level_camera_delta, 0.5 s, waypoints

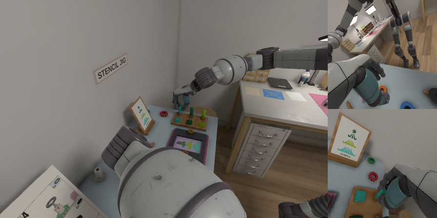R 105 553 816, 1 100 5, -76 -2 64, 9, tips 20 42 152, 33 73 154, 8 71 154. L 31 503 288, 0 100 0, -86 0 -51, 51, tips 21 -23 153, 34 -93 155, 9 -94 154. Base. Camera 625, 0 57 82, 100 -1 0

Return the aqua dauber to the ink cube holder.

R500500500500500500505t500497500i500504500m500503500 L500500500500500500499t500500500i500500500m500500500 B500500500
